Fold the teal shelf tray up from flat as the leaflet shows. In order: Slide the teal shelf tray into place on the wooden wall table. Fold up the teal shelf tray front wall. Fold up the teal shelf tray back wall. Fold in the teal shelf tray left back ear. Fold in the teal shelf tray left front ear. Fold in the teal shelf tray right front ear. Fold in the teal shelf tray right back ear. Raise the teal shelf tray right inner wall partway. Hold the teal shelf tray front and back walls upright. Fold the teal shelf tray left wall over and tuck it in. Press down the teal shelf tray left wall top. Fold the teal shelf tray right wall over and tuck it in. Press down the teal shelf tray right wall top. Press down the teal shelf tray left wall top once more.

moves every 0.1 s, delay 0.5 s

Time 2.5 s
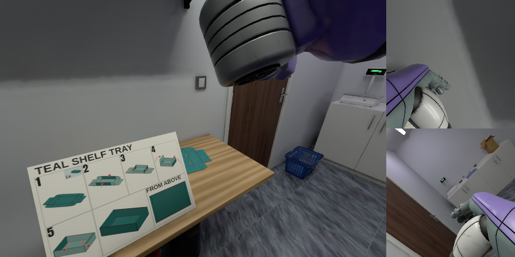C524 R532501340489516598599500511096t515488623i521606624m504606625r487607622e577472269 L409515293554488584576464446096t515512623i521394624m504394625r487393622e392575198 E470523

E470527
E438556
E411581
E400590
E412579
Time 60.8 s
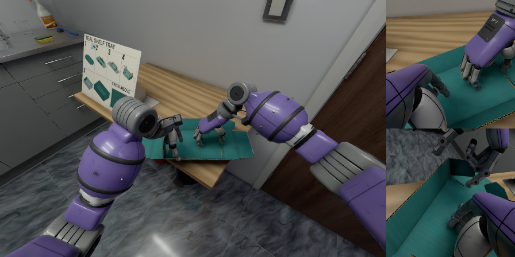C546 R517614340514599498401514499056t515511625i521583625m504582625r488583622e576569286 L488602325531593482500481402051t515498624i515408625m506457574r490460566e437597261 E500546

L501508517
L500505518
L500508514
L500511508t500497500
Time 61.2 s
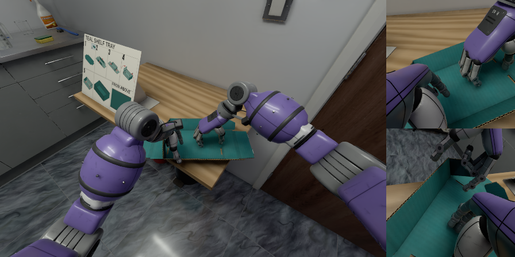C546 R516614340514599498401514499056t515511625i521583625m504582625r488583622e576569286 L488608326531593482500481402051t515498624i515408625m506457574r490460566e437598258 E500546

L500514503
R502512499i500503501 L499515501t500496500
R502500499 L499514499t500496500
R503485499498501497500 L500514499t500496501i500497500
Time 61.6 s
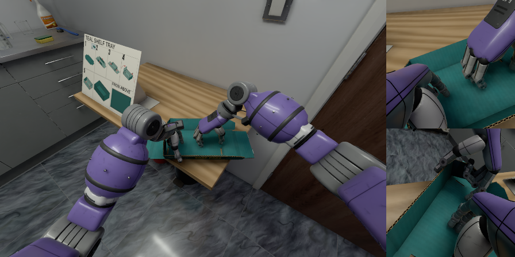C546 R516614340514599498401514499056t515511625i521583625m504582625r488583622e576569286 L488611332531593481499481402053t515501624i515408625m506457574r490460566e438597261 E500546

R507470495i500499500 Lt499496501i499496500
R513461491500502500500i500503500m500505499r500503500
R516469489501504503500t500510499i500497499m500496498 Li499493500
R515482489502507508500t500494500i500503499m500493498r500505500 Li498493500
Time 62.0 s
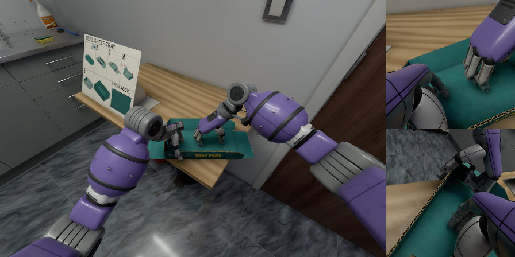C546 R517614340515599498401515500058t515511625i521584626m504584626r488583622e576568286 L488613333531594484500483401051t516499624i516411625m506457574r490460566e437598260 E500546

R512492490502509511500 Lt499498500i498492500
R511497490503510513500t500491500i500503500m500496500r500501500 Lt499499500
R510498491504511514500t500493500i500504500m500502500r500504500 Li498490499
R510499490504511514500t500496500i500502500m500502500r500503500
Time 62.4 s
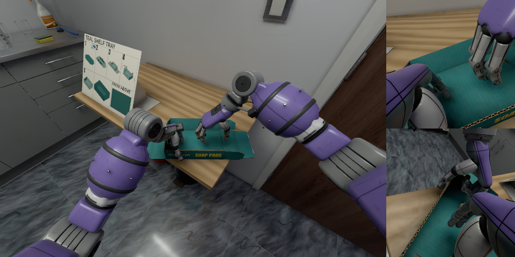C546 R521601336515599498401515502065t515511625i521587626m504596627r488585622e583565284 L489614333531594486500485401048t515497624i516412625m506457574r490460566e437598259 E500546

R510499490503511514500t500493500i500506500m500506500r500507500e525505468 Li499489498
R509499491503510514500t500497500i500503500m500503500r500503500 Lt499500500i499488498
R509499491504510514500t500493500i500507500m500507500r500506500 Li499488498
R509501490504510513500t500497500i500503500m500503500r500503500 Lt500501500i499487498
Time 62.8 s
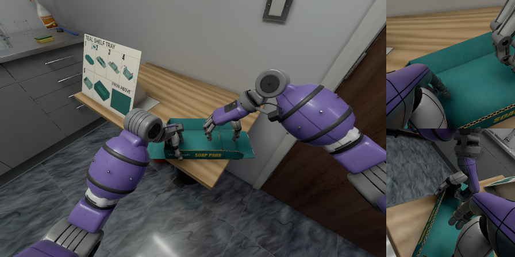C546 R525597332499600501401499515067t515506625i521588625m504588625r488588622e595569273 L489613333531594486500485401048t515497624i515412626m506457574r490460566e437598259 E500546

R507505492503509511500t500495500i500505500m500506500r500506500
R504511495502507509500t500497500i500503500 Li498486498
R499519499501504505500
R496525503 Lt500499500i498485497
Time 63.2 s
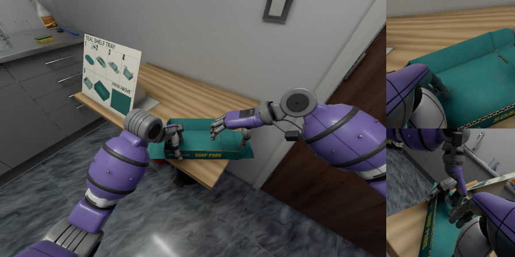C546 R528596327479597509407478530079t515500625i521594625m504594625r488594622e605571259 L489614333531594486500485401048t515497624i515412626m506457574r490460566e437598259 E500546

R493520514 Li499485497
R491510526
R488505531 Li499484497
R485505529 Lt501499500
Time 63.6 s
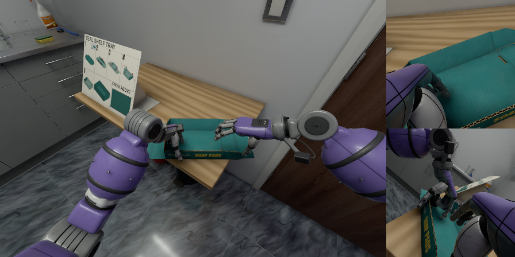C546 R530598324467593516416463539091t515494625i521600625m504600625r488601622e608574249 L489614333531594486500485401050t515499624i515411626m506457574r490460566e437598259 E500546

R480505524 Li499483496
R476505518
R472504509 Li499483496
R471503501 Li499482497
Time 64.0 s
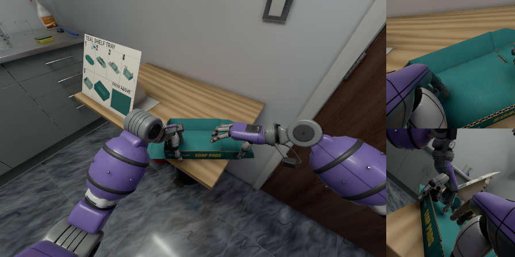C546 R527605331466593516416462540092t515493624i521600625m504600625r488601622e602578255 L489614333531594486500485401050t515499624i515411626m506457574r490460566e437598259 E500546

R475502493t500502500
R480501488t500503500 Lt500499501
R486500487 Li499481496
R490500488 Li499481495
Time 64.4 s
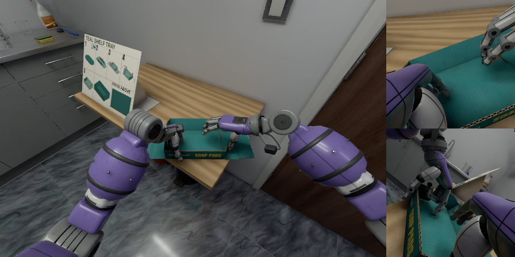C546 R518606339466593516416463540093t515492624i521600625m504600625r488601622e593581263 L489614333531594486500485401050t515498624i515410625m506457574r490460566e437598259 E500546

R495499494t502500500 Li499490498
R499494501 Lt501488501i500511501m500500498r500500498
R505478508t506500501 Lt502476500i501526501m500500497r500500497
R511465515500502501500t506499501 Lt502468498i501534499m500500497r500500497
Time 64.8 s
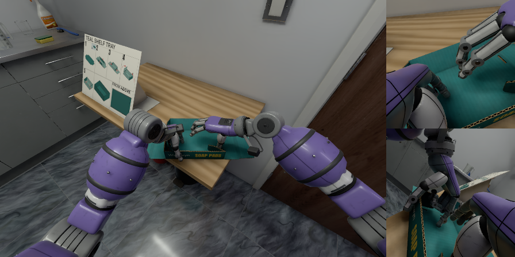C546 R509606335467593516416463540091t514494624i521600625m504600625r488601622e591583263 L489614333531594486500485401051t515499624i515410626m506457574r490460566e437598259 E500546

R521469523500505501500 Lt501478498i500529499m500500497r500500497
R530483530500507501500t501499500 Lt500489499i499519499m500500497r500500497
R535493536501508502500t499500500 Lt500497499i499501499m500500497r500500497
R534497536501509502500t498500500 Lt500502500i499490501m500500497r500499497
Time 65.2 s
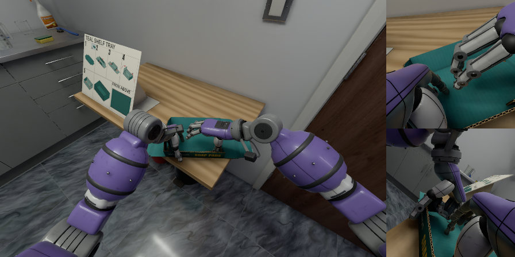C546 R507604333466593516416463539090t512495624i521600625m504600625r488601622e591582263 L489614333531594487500486401051t515497625i516405625m506456573r490460565e437598259 E500546

R521500523501506501500 Lt500505500i499488501m500500497r500499497
R508501509 Lt500505499i498485501m500500497
Lt500505499i498484501m500499499r500499499
Lt500504499i498484501m500500501r500500501
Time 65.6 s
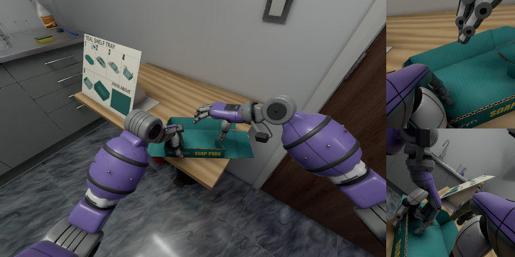C546 R517593343466592519420461545091t517494625i521600625m504600625r488601622e594577267 L489614333531594485499484401025t515483625i517431625m506456569r490460561e437598259 E500546

Lt500503500i498484501m500500503r500500503
Lt500502500i498483501m500500503r500501503
R499502501 Lt500502500m500500503r500501503
R499502502 Lm500500503r500500503
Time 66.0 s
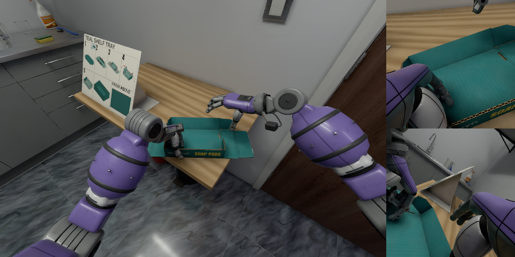C546 R524593351466591522424459550092t515494625i521600625m504600625r488601622e594576267 L489615333531594484499483401031t515489624i517430624m506456565r490459558e438598259 E500546

Lr500500502
Li498483501m500500502r500500502
hold
Lm500500501
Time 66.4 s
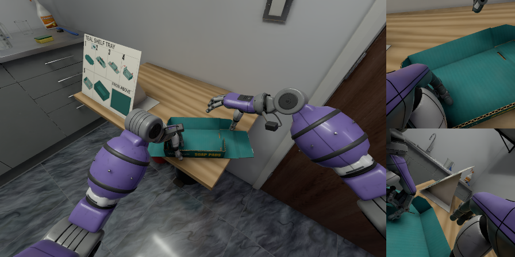C546 R524593351466591523424459550091t515494625i521600625m504600625r488601622e594576267 L489615333531594484499483401036t515493624i517429623m506456568r490459561e438598259 E500546

Rm500499500 Lm500500501r500500501
Rt500498500i498502500m500486499r500493500
Rt500496499i496504499m501458484r500464493
Rt500495499i495504499m502448461r501444471
Rt500496499i496503499m502463455r502453452
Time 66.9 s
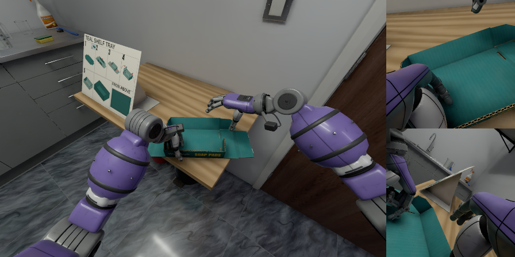C546 R524593351466591523423459550091t515494625i521600625m504600625r488601622e594576267 L489615333531594484499483401037t515495624i517428623m506456572r490459564e438598259 E500546

Rm502486467r502477454
hold
hold
Rr500500497
R503503511500501501500t500502501i500498501
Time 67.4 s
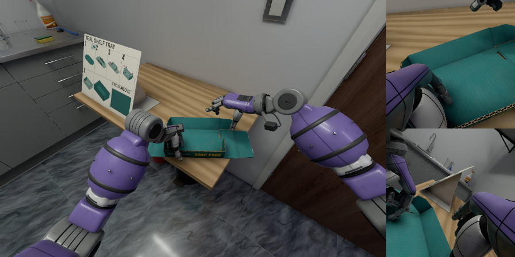C546 R524593351466591523424459550072t515490624i516604624m505550597r489552603e594576267 L489615333531594483499483401037t515495624i517428623m506456572r490459565e438598259 E500546

R509505529500502501500t500506502i500493502m500500498r500501498
R514506542501502502500t500501500i500499500m499500500r500501500
R515507546501502502500t500501501i500501500r500500501
R514509543501503502500t500501500i500501500m500500501 Lm500500501
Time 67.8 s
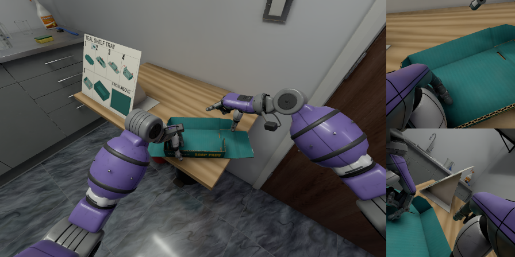C546 R524593351466591523424459550071t515488623i515604624m507544575r490540567e594576267 L489615333531594483499483401037t515495624i517428623m506456572r490459565e438598259 E500546

R513510539502503501500
R509513529t500503501i500496501
R504518517501501500500t500508502i500490502m500500498r500500498
R500523506t500502500i500499500m500500499r500500499
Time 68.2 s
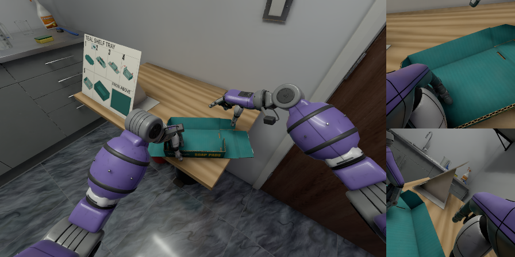C546 R528594363465590524426457551066t515491624i515600625m506544574r490541565e587574275 L489615333531594484499483401038t515495624i517428623m506456572r490459565e438598259 E500546

R498525500500501500500t500498499i500504499m500499500
R495517493m500500501r500500501
R493504483e515511484
R491494477
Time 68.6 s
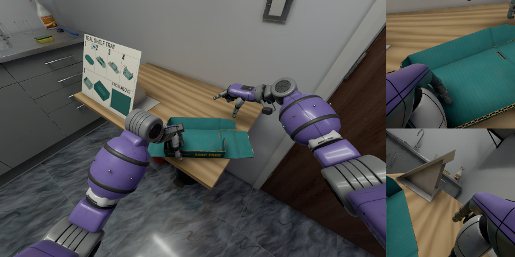C546 R533599377463589526428455552062t515494625i515598626m506544574r490540566e578572282 L489615333531594484499483401038t515495624i517428623m506456573r490459565e438598259 E500546

R489494474
R486496475
R482499477t503500501
R478501482t503501501
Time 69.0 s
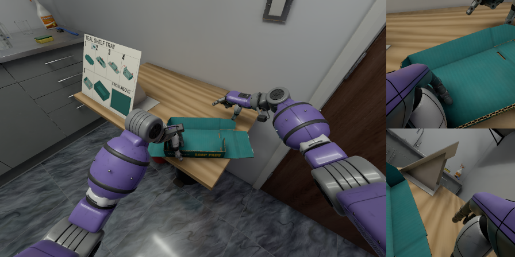C546 R531606375463589527428455553062t514494624i515600625m506543574r490540566e579575279 L489615333531594483499483401038t515495624i517428623m506456573r490459565e438598259 E500546

R475501489t503501501
R473501499
R472501508
R477502514
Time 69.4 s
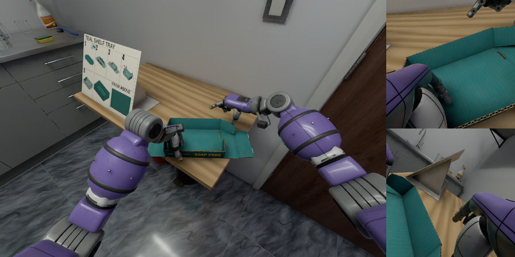C546 R527603365464589527428455553064t513492624i515600625m506544574r490540566e586579271 L489615333531594483499483401038t515495624i516428623m506456573r490459565e437598259 E500546

R484504516t502502500
R489505516t501502500
R492505516
R495502512
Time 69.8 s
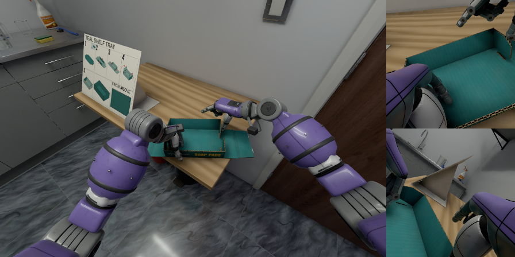C546 R517603361464589527428455553065t515492624i515600625m506544574r490540566e582581273 L489615333531594483499483401038t515495624i516428623m506456573r490459565e438598259 E500546

R498498506t499502500
R503487500
R507471495t498502500
R512468492t498504501i500498501
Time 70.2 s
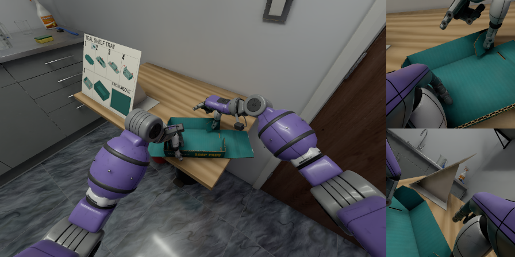C546 R510605367463589527428455553064t517493624i515600625m506544574r490540566e575579278 L489615333531594483499483401038t515495624i517428623m506456573r490459565e438598259 E500546

R517480491500501500500t499510502i500490502m500500498r500500498
R520495491500502500500t500521502i500479503m500500497r500500497
R521504492t501533499i501467500m500500497r500500497
R523506492499502500500t500495498i500511497m500500502r500500502
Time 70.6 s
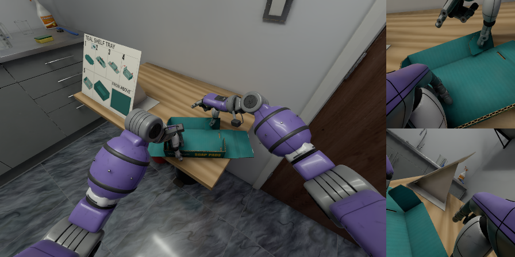C546 R510601369464589527428455553063t517494624i515600625m506544574r490540566e577578278 L489615333531594483499483401038t515495624i517428623m506456573r490459565e438598259 E500546

R523506492t500487498i500515496e518499487
R523506492499502500500t499485497i499514494
R523507493t500502498i500502499
R522507493500502499500t501517493i501488501m500500497r500500498
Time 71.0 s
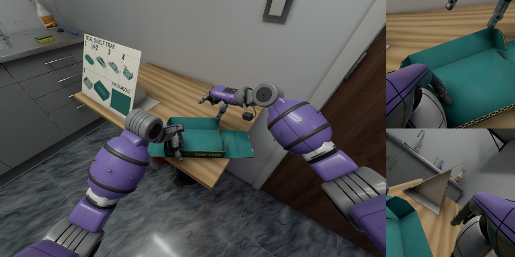C546 R517593364464589528429455554038t515510626i515581629m506544572r490540564e584577274 L489615333531594483499483401038t515495624i517428623m506456573r490459565e438598259 E500546

R523506492500502499500t500501495i500496494m500499500r500500499
R523506492499502500500t500497494m500500501r500500501
R523507492t499493496i499503492r500500501
R524512490t500502491i500499492
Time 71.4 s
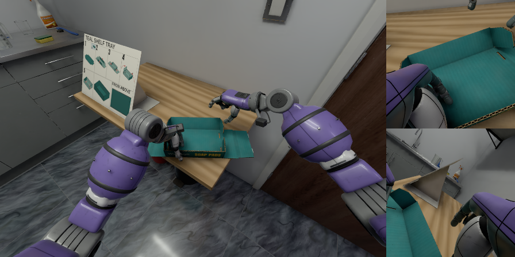C546 R527596361465589528431455556046t515505624i515588624m506544574r490540566e591577269 L489615333531594483499483401038t515495624i517428623m506456573r490459565e438598259 E500546

R526519487t500505491i500496492
R529526485500499500500t501506492i501496492
R530532484t500503498i501497498
R524532486501498501500t500509498i501492499m500500498r500500498
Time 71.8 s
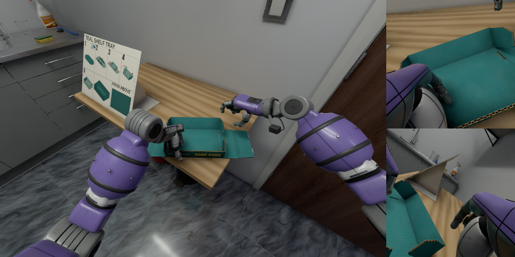C546 R537598357466590529432456559038t516510617i515583619m506543574r490540566e597577262 L489615333531594483499483401038t515495624i517428623m506456573r490459565e438598259 E500546

R516530491t500501499i500498499m500500499r500499500
R508527496t500503499i500497498r500500499
R503525500t500497500i500502499m500500501r500500501
R500518501
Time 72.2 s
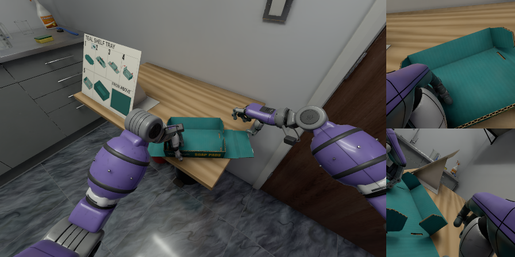C546 R548606351466589529432455558031t516515608i516579609m506544575r490540566e602579253 L489615333531594483499483401038t515495624i517428623m506456573r490459565e438598259 E500546

R500510501
hold
hold
hold
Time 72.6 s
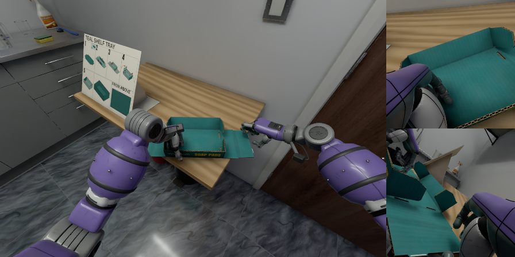C546 R554618347465589530431454556025t516519607i516575608m506544573r490540565e600583250 L489615333531594483499483401038t515495624i517428623m506456573r490459565e438598259 E500546

hold
R496500501
R493500501
R491501502
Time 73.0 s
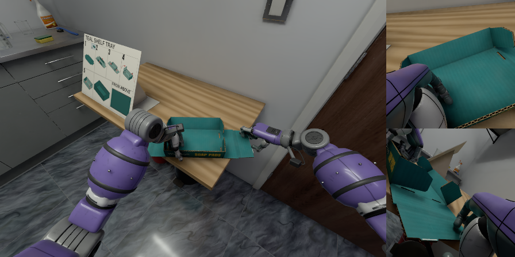C546 R554621347465589529431454556028t516517607i516576608m506544574r490540566e599584250 L489615333531594483499483401038t515495624i517428623m506456573r490459565e438598259 E500546

R491501502
R490500502
R491499501
R494495501
R497492501
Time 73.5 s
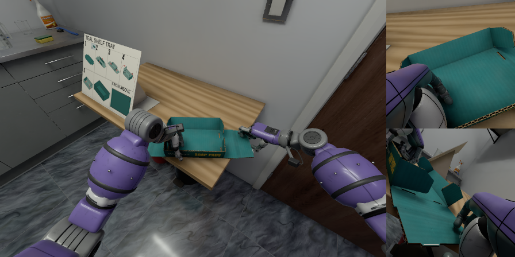C546 R552621347465589529431454556028t516517607i516576608m506544574r490540566e598584250 L489615333531594483499483401038t515495624i517428623m506456573r490459565e438598259 E500546

R498488502499500499500
R497486501e508490504
R495483501498500498500
R493482502t500501499
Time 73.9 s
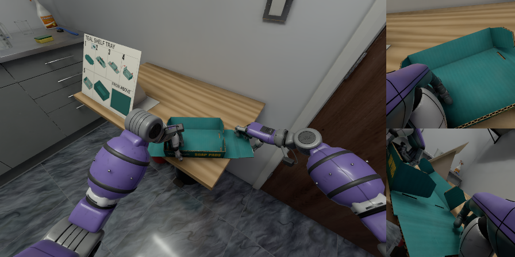C546 R548620347465589529431454556028t516517607i516576608m506544574r490540566e598584250 L489615333531594483499483401038t515495624i517428623m506456573r490459565e438598259 E500546

R490479502499500499500
R486477501
R482476502
R478477502
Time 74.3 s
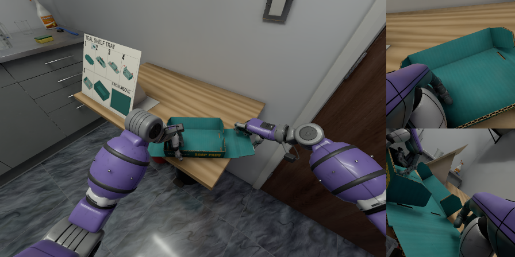C546 R547615347467590528430456557028t516517607i516576608m506544574r490540566e601581252 L489615333531594483499483401038t515495624i516428623m506456573r490459565e438598259 E500546

R474479502t501500500
R471482502
R470487502
R470492502
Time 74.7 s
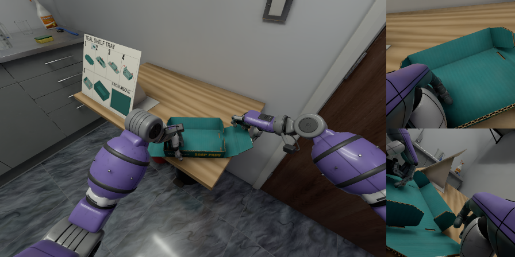C546 R542605348468591527430458557027t515518606i516576608m506544574r490540566e602578255 L489615333531594484499483401038t515495624i516428623m506456573r490459565e437598259 E500546

R472496502
R477496502
R491485502498502500500
R502475502496505501500t501500500
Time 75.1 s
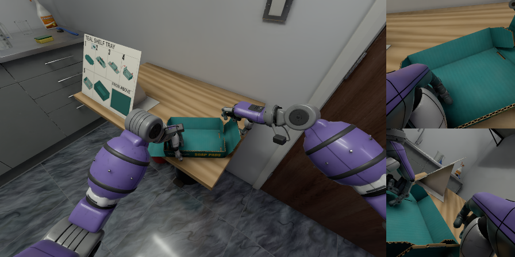C546 R530597348467591527430458558028t516517606i516576608m506544574r490540566e599577260 L489615333531594484499483401038t515495624i516428623m506456573r490459565e438598259 E500546

R503482503493509501500
R499496505490513502500
R496506505488515502500
R496507505488515502500
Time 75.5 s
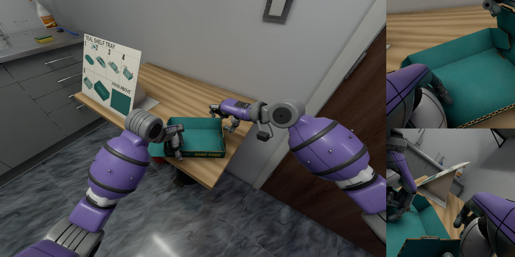C546 R522593348468591527431458559028t516517607i516576608m506544574r490540566e595578264 L489615333531594484499483401038t515495624i517428623m506456573r490459565e438598259 E500546

R496506505488515502500t499500500
R495506505488515502500
R495507505487516501500
R496507505488515501500
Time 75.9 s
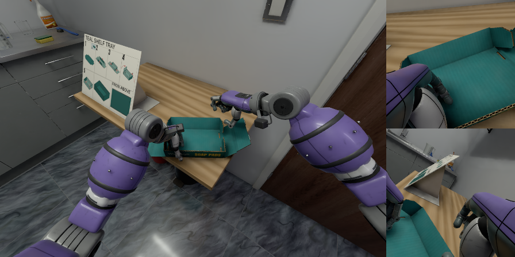C546 R522589349469593520443465574028t517517606i516576608m506544574r490540566e593577266 L489615333531594484499483401038t515495624i517428623m506456573r490459565e438598259 E500546

R495506505488515502500
R496506505488515502500
R496507505488516501500
R496507504488515501500
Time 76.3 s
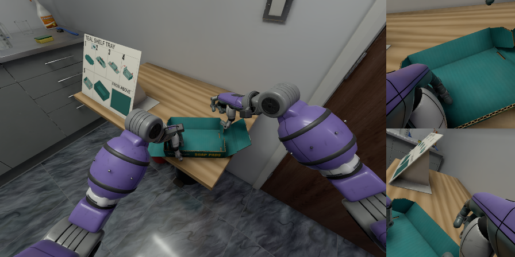C546 R520592350470595510462479590028t516517606i516576608m506544574r490540566e588579270 L489615333531594484499483401038t515495624i517428623m506456573r490459565e438598259 E500546

R495506504488515502500
R496506504489514502500
R498504504493509501500
R499502502497503500500
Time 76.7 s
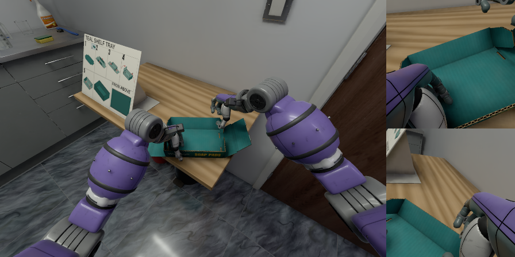C546 R518594351469595500484495599028t516517606i516576608m506544574r490540566e581580274 L489615333531594484499483401038t515495624i517428623m506456573r490459565e438598259 E500546

hold
hold
Ri500501500
Rt501496504i499507503m500501504r500500501
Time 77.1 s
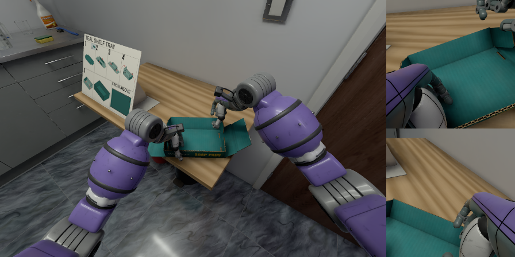C546 R517596352465593492502510599028t516517606i516576608m506544574r490540566e576579277 L489615333531594484499483401038t515495624i517428623m506456573r490459565e438598259 E500546

Rt502483512i500524507m499510522r499502515
Rt501467512i503541503m497545540r497525542
Rt499457499i505540497m498577530r496562546
Rt497464488i505525493m499574508r498586519
Rt496480488i503513494r500565496
Rt499493493
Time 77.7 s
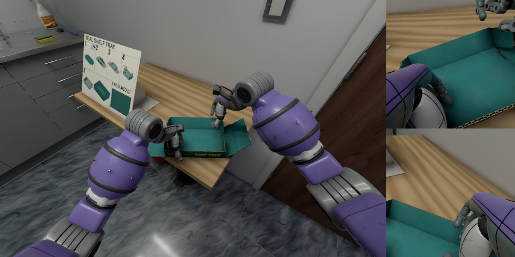C546 R517596352465593491503510599033t516515609i516581610m506544577r490540567e575579278 L489615333531594484499483401038t515495624i517428623m506456573r490459565e438598259 E500546

Rt500498497r501509495
R499503502
R494517501
R490531499
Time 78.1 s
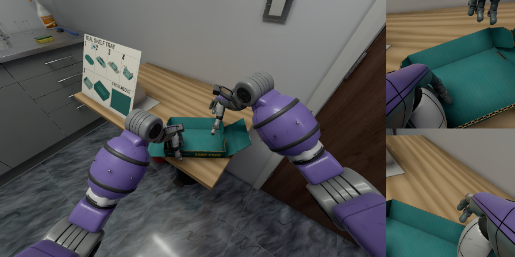C546 R517596352465593491503510599096t516468611i520625609m504623612r486613613e575579278 L489615333531594484499483401038t515495624i517428623m506456573r490459565e438598259 E500546

R492533497
R497525494499500500500
R500513490498500500500
R500503485497500500500e508502495
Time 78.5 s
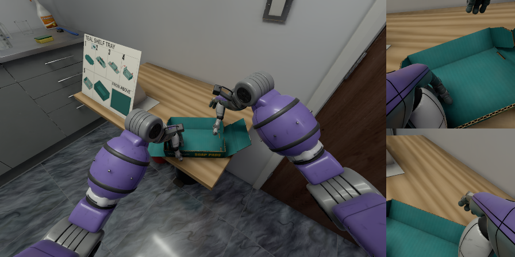C546 R516597352465593491503510599096t515464606i521630607m504630608r488630605e575580277 L489615333531594484499483401038t515495624i517428623m506456573r490459565e438598259 E500546

R500498483
R499500483499500500500
R499506488504500500500i499498502r499498501
R500510495509500500500t500502503i499499501
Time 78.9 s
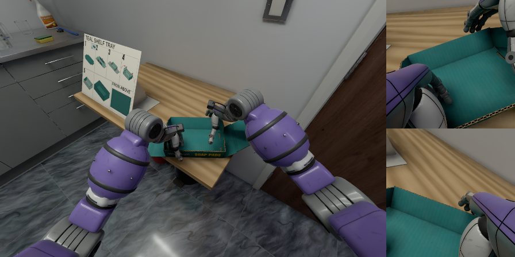C546 R514609350465593490503511599096t515464606i521630607m504630608r488631605e574585273 L489615333531594484499483401038t515495624i517428623m506456573r490459565e438598259 E500546

R500511499510500500500t500502502i500497502m500498501
R500511501507500500500t500512508i500491505m500495502r499497502 L499506499
R499511501504500499500t499524514i499485508m500491504r500495503 L498494498
R499511501503500499500t498532518i499481510m500489505r500495504 L496479498t500502501i498482503
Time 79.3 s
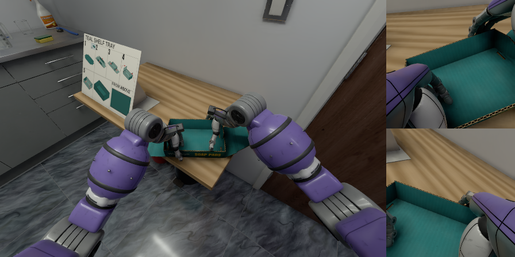C546 R514608343466593490503511599096t515464606i521631606m504631608r488632604e578586269 L489614333531594484499483401038t515495624i517428623m506456573r490459565e438598259 E500546

Ri499482509 L491465500499501500500t500504501i499488501m500500501r500500502
Rt498531516i499484508m500493503r500497502 L485460501501502500500t500502500i500497500
Rt497526513i499487506m500494502r500497502 L482471503504506501500i500501500
Rt496521511i500490505m500496501 L481484506508510502500t500499500
